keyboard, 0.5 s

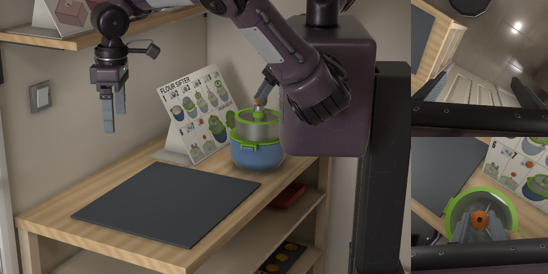R 180 683 2215, -53 84 -10, -18 0 98, 30. L -194 462 1363, 0 100 0, -7 0 -100, 110. Base. Camera 927, 0 35 94, 100 0 0

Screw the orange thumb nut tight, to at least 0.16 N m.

R> l1 z13
